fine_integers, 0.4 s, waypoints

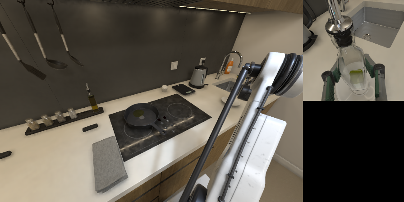R 466 -879 1034, 57 -65 -50, -75 -66 0, 43. Base. Head -27 34. Camera 59 159 1492, 73 -38 -56, -46 -89 0
46586,-87899,103394,21948,-9969,12648,4332,0,0,0,-4788,5995

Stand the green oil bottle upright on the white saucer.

46603,-87936,102417,21955,-9971,12642,3420,0,0,0,-4759,5984
